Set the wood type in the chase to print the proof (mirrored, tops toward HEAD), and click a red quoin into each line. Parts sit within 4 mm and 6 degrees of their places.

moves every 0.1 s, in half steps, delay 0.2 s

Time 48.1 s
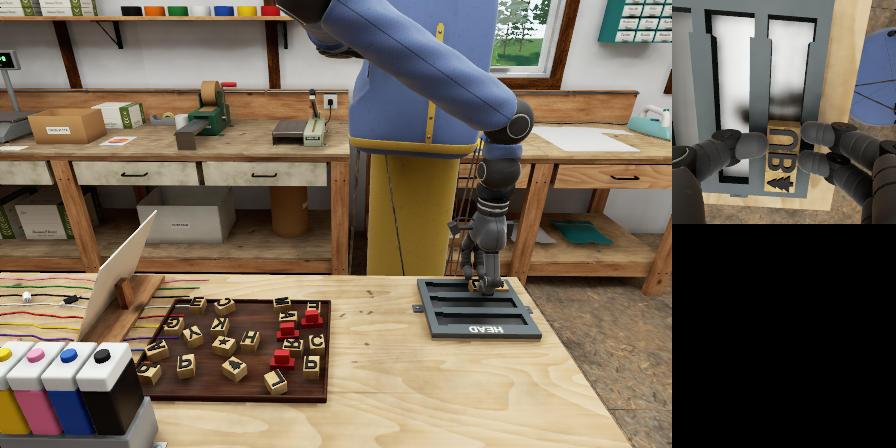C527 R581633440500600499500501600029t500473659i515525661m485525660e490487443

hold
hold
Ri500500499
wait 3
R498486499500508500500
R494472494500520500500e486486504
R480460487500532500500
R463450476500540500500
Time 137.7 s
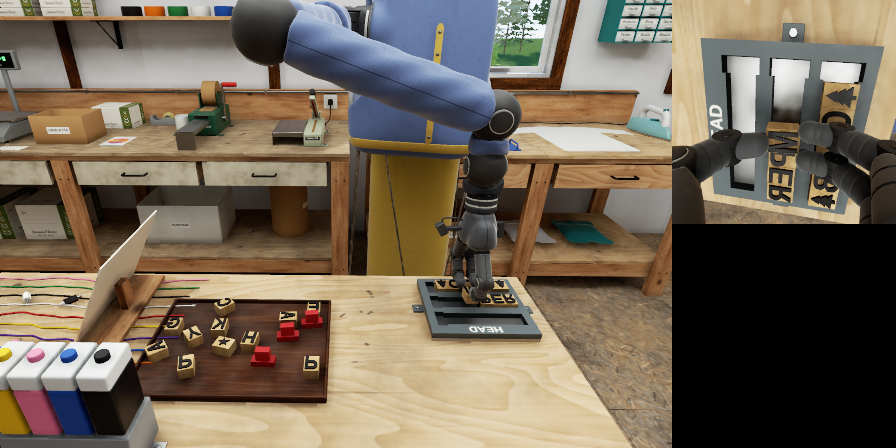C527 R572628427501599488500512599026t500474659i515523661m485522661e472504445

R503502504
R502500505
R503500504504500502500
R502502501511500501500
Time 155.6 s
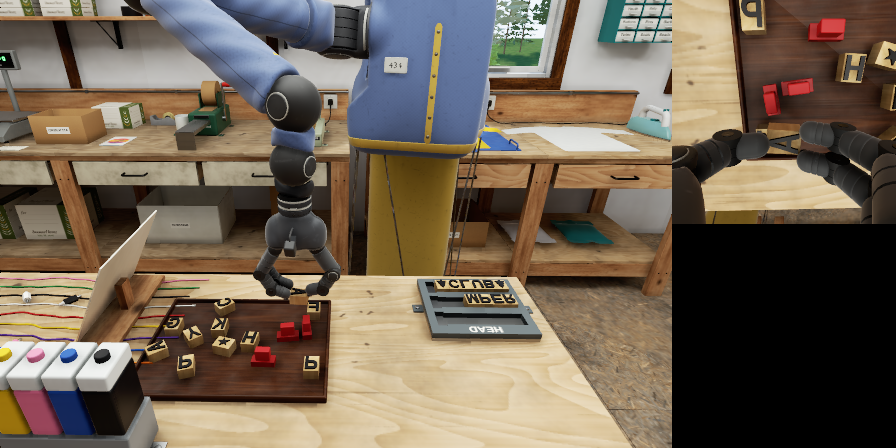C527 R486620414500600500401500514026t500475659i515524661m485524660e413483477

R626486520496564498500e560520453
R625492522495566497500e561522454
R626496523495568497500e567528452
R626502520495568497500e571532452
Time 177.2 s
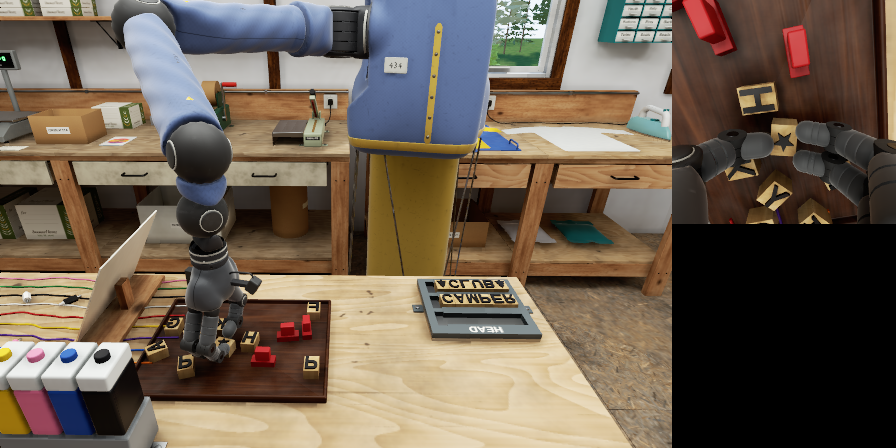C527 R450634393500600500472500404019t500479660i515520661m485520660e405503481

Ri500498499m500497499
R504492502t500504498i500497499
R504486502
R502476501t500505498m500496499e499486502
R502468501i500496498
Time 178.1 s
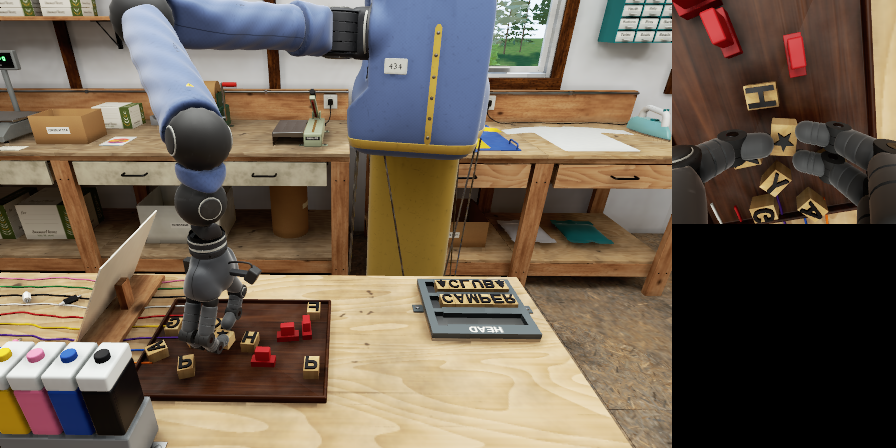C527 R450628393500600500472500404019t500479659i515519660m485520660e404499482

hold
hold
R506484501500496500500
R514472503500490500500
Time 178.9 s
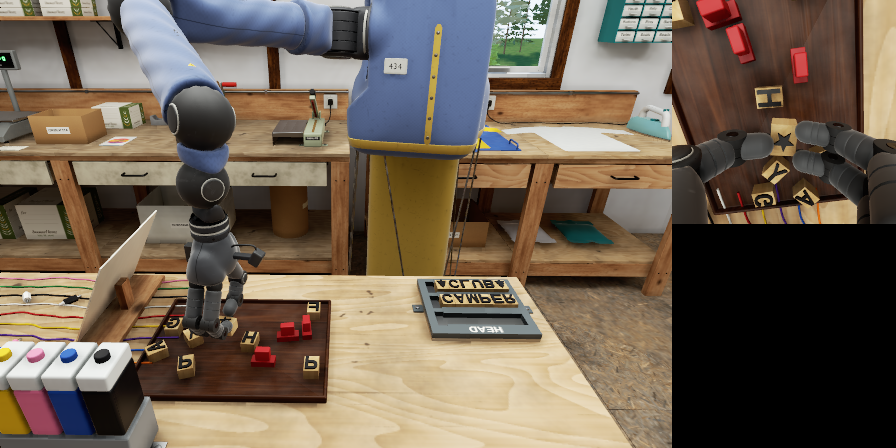C527 R453620393500600500480500402019t500479659i515519660m485520660e405495483

R623468516502460501500
R625474517502458501500
R628482519501456498500e558486456
R628484519501452498500e566484454
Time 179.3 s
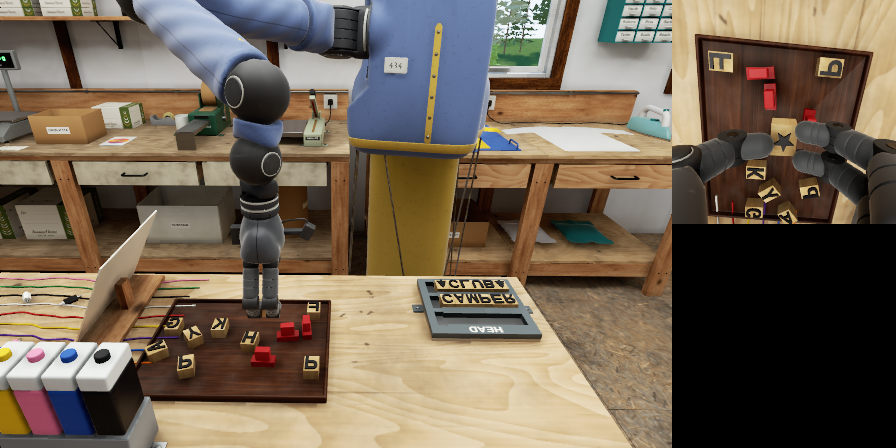C527 R475612396500600500507500400018t500479659i515519660m485520660e413488476

R629486517500450500500t500507497m500494497e571488452
R629490517500450500500e572490455
R629494517501450498500e577494455
R629496517499450497500e580494457
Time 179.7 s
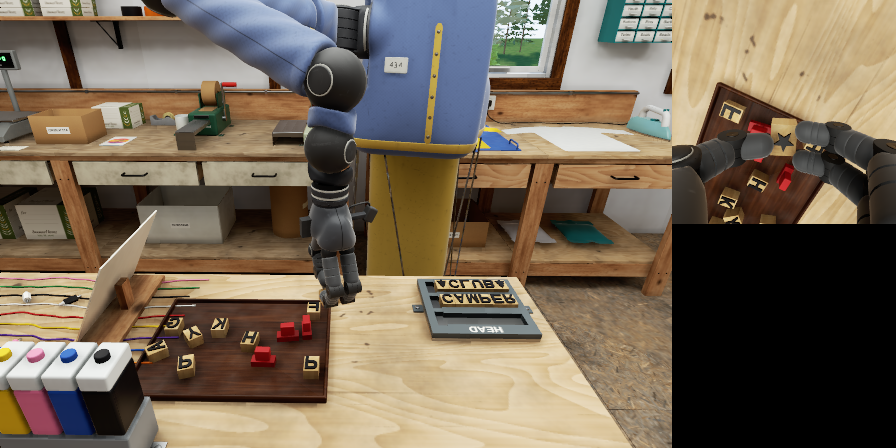C527 R502610400499600500541500409018t500479659i515519660m485520660e427484466

R630500520496450498500
R630502520496450500500
R628506519494450499500e591500463
R627508518493452501500e593496466
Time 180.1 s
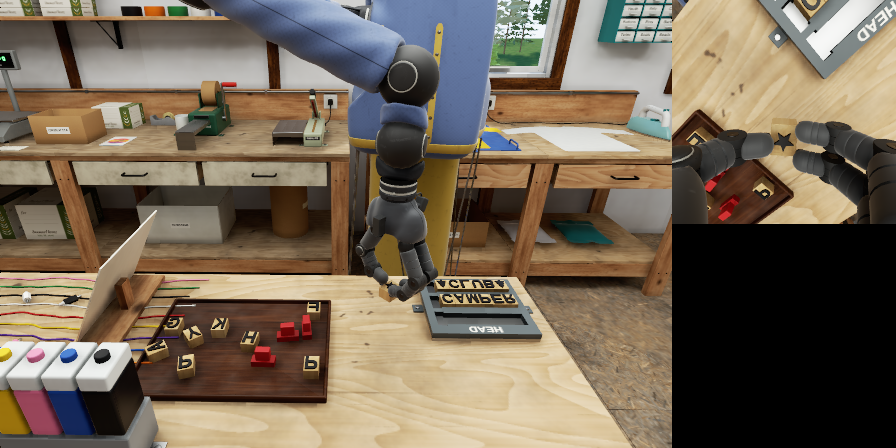C527 R530609404500600499572499430018t500479659i515519660m485520660e445481457

R627512518493454501500e592506468
R627516518491458500500e598510471
R622522518491462500500e600512474
R618526518493464501500e598516478
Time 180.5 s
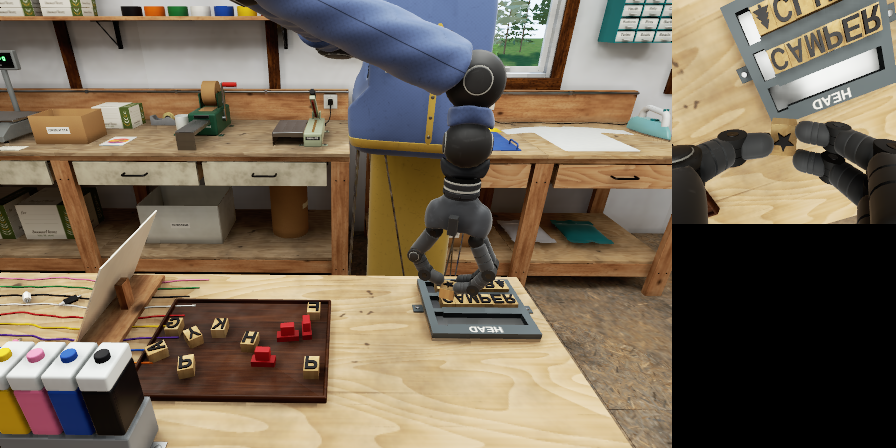C527 R558612407500600494592497461018t500479659i515519660m485520660e466481449

R602530517493466501500
R584534513493470501500
R559536509495480502500
R539534507496488500500
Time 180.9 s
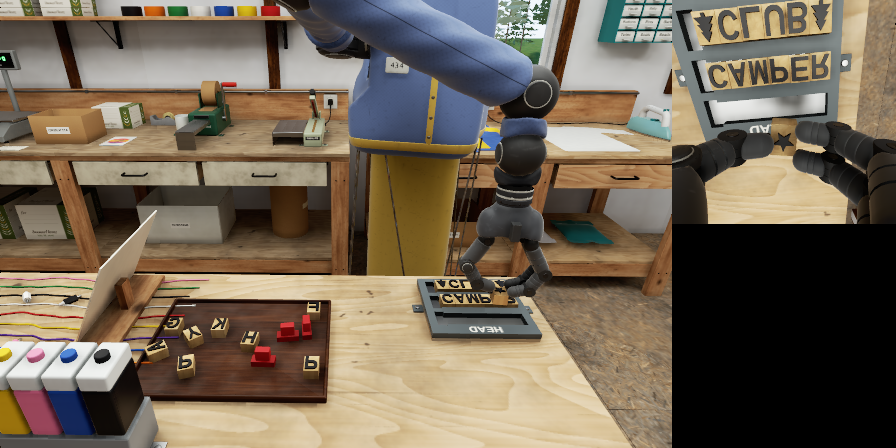C527 R582618411502599489599497487018t500479659i515519660m485520660e487483444

R520526504498494499500
R508516502
R502506501
R501500503498500499500
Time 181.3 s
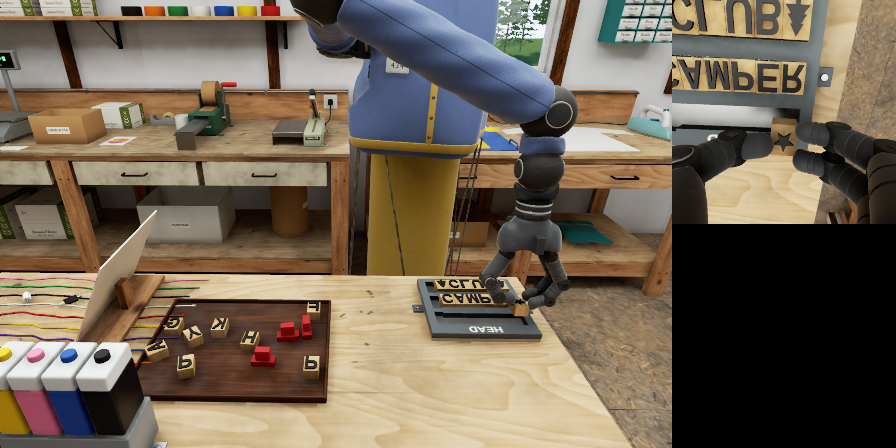C527 R592625412502599487600498498018t500479659i515519660m485520660e496488443

hold
hold
hold
R501502503
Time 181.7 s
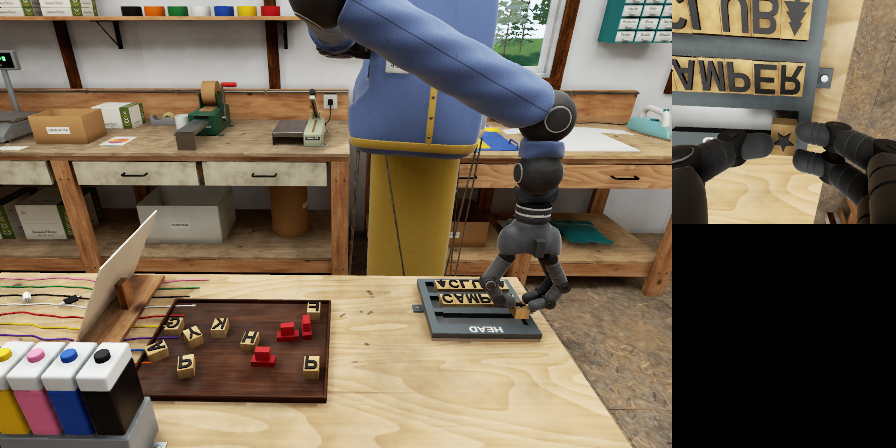C527 R592626412503599486600497499018t500479659i515519660m485520660e496489443

R503506504501500503500
R503508504
R503508504501498503500e514504499
R503510504e512502499
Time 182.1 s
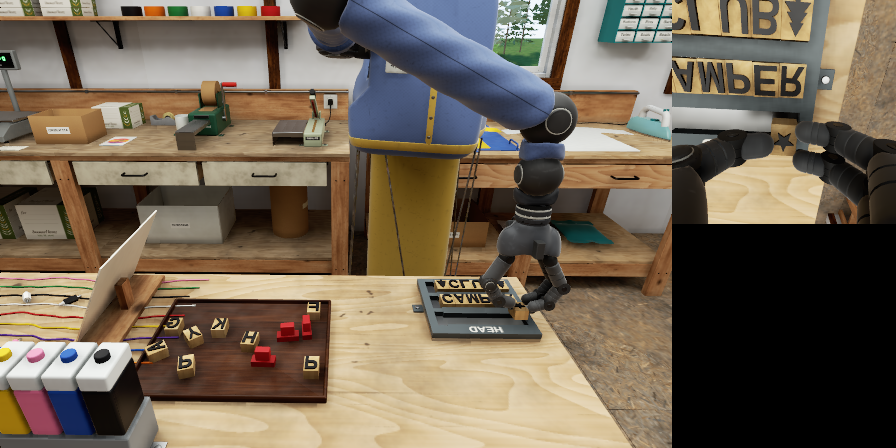C527 R592627412502599487600498499018t500479659i515519660m485520660e497490443

R503508504e510508499
R501504503
R501500503
R502500505
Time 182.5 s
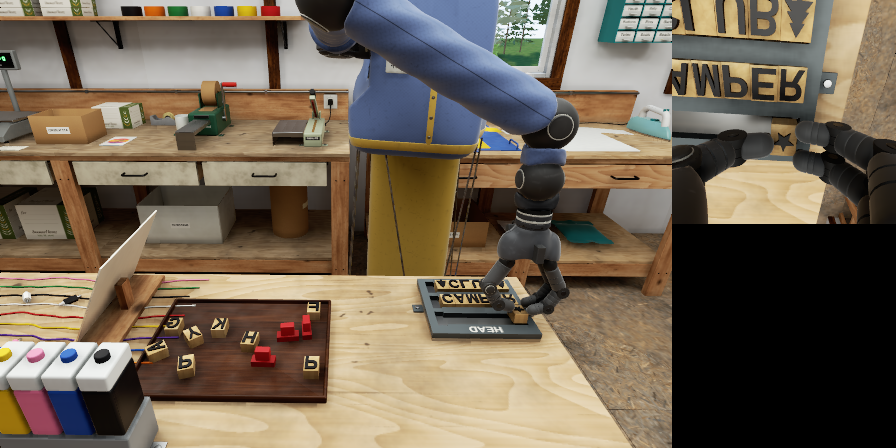C527 R592630413501599487600499499018t500479659i515519660m485520660e499490442

R502500505502500501500
R501502503509500500500
R500504500513500500500
R501506498513500500500
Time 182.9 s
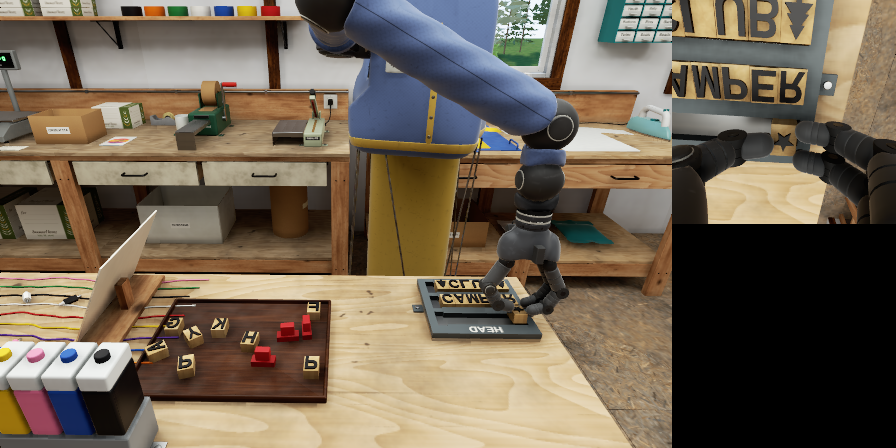C527 R592630413501599488600499500018t500479659i515519660m485519660e499490442

R504508497512500499500
R505508498509500500500
R507504499
R509500500
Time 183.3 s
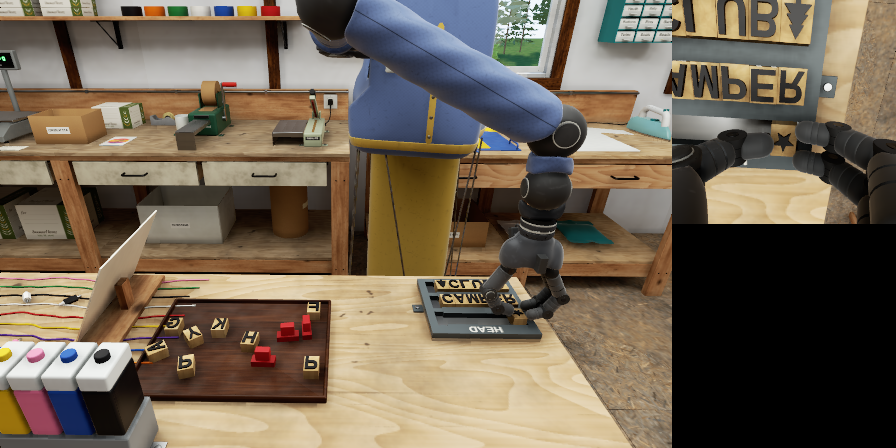C527 R592632413501600498600499499018t500479659i515519660m485519660e500493442

hold
hold
Rt500503498i500498499m500497499
Rt500500499i500499500m500499500
R504498502t500498500i500502500m500502500
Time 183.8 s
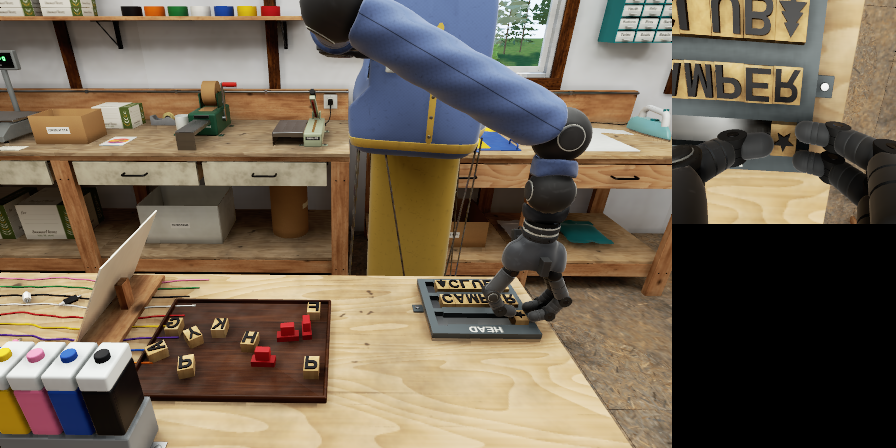C527 R593632413500600499600500499018t500479659i515519660m485519660e501495442

Rt500497500i500503500m500503500
Ri500504500
Rm500502500
Ri500501500
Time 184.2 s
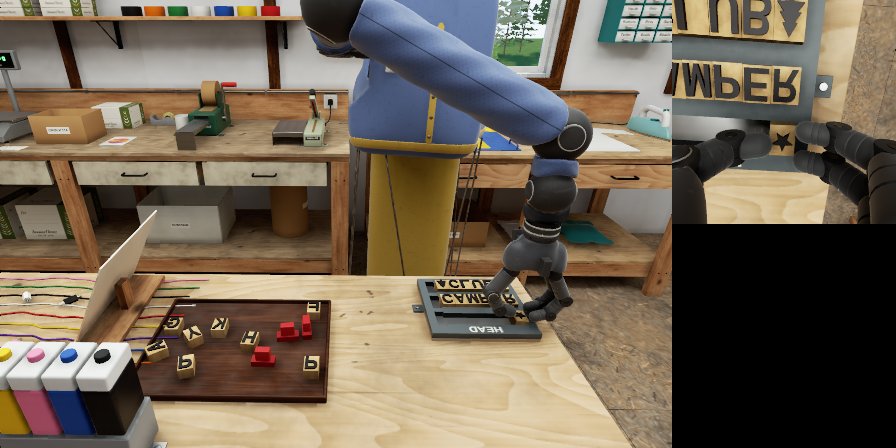C527 R594632413501600499600499499021t500477659i515520660m485520660e502495442

hold
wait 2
R497486501
R491470500500496500500
R473454499500494500500
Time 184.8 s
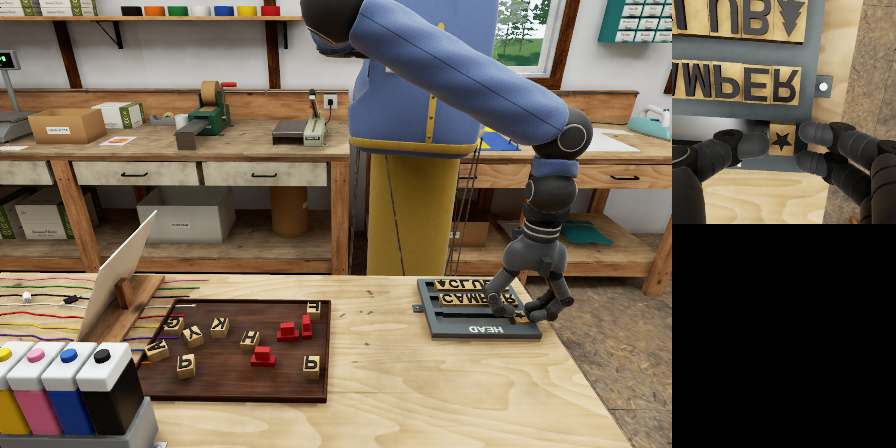C527 R594632413501600499600499499025t500475659i515523660m485522660e502495442

R454444498500492500500e457454509
R422442497502490501500e432446513
R395444493502488501500e408448519
R378454491502486501500e396454524
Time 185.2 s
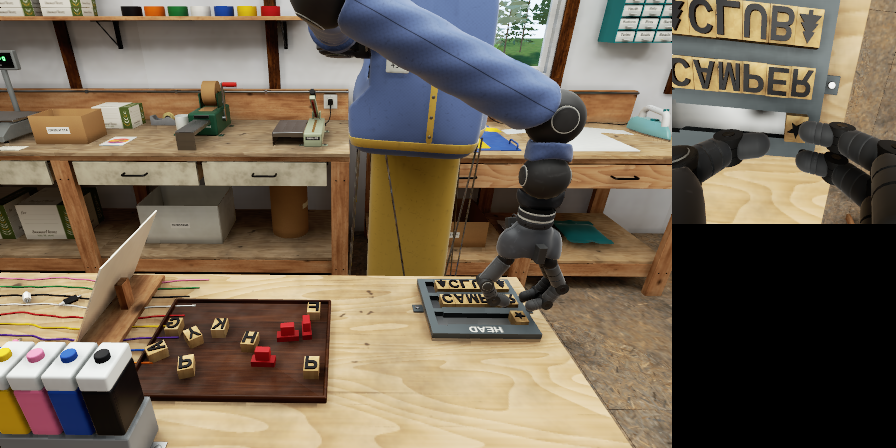C527 R588624412501600499600499503025t500475659i515523660m485522660e495488443

R373462491502486501500e394464527
R373468491502486501500e397468531
R372476492502486501500e404468535
R371480492502484501500e407472538
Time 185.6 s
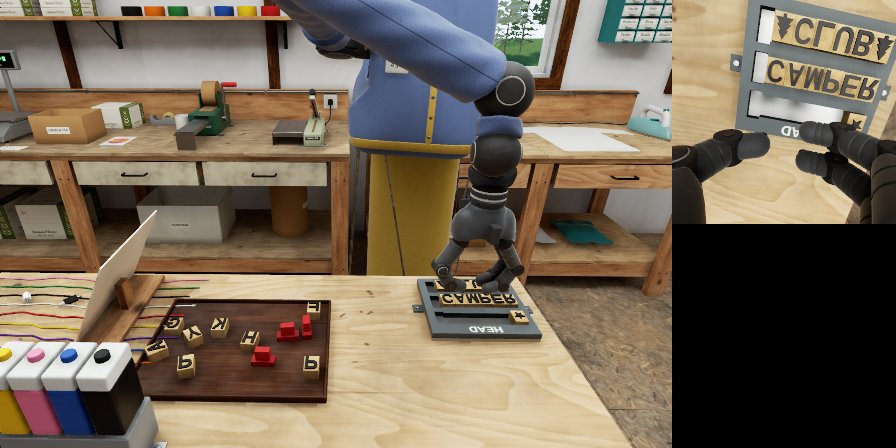C527 R563614410501600499599500513025t500475659i515523660m485522660e474477448

R371484492502484501500e408480539
R371488492502484501500e412484541
R371492492501482503500e418486542
R371494492499482502500e422488544
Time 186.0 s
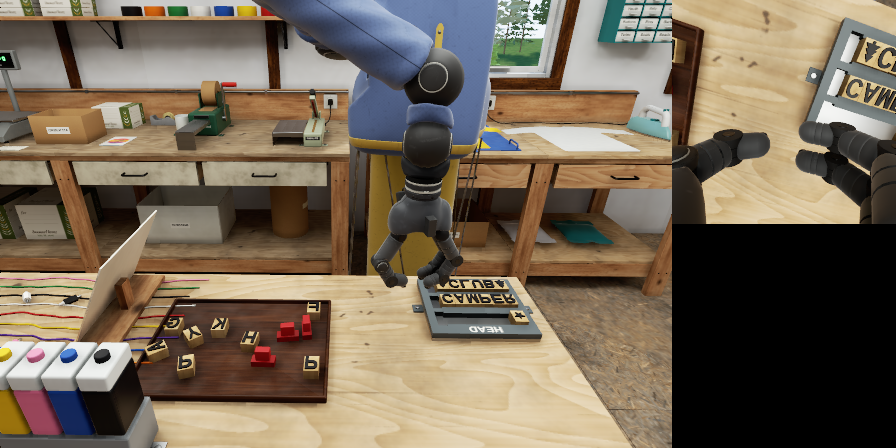C527 R535610408501600500597499525025t500475659i515523660m485522660e452470457

R369494491499484502500e425488546
R371498492502484501500e414518547
R371502490502484501500e415534545
R369508491499484502500e410548549
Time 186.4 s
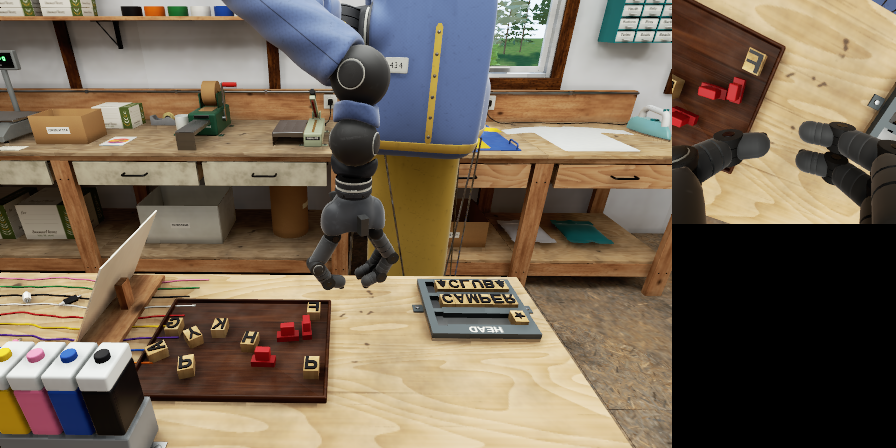C527 R505609405500600500593500537025t500475659i515523660m485522660e434466467

R371510492499484502500e420546548
R371514492499486502500e435532545
R373514491499488502500e441540541
R378520491499488502500e445546539
